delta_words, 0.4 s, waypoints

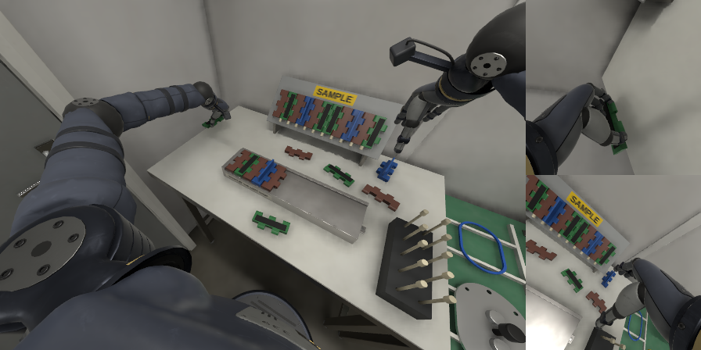R 319 250 340, 0 100 0, 48 0 88, 96, tips 15 -12 123, 21 106 124, 4 106 125, -13 107 122, -28 104 102. L -205 460 719, -35 91 23, -54 0 -84, 41, tips 15 -7 125, 15 -82 125, 6 -44 67, -9 -40 59, -21 -40 54. Base. Head 29 50. Camera 523, 0 76 65, 100 0 0

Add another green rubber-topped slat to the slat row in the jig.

R right 0 L right 58 up 52 near 69 tipnear 1 close 15t501483499i502518498m500499497r500499498l500500498 B500500500
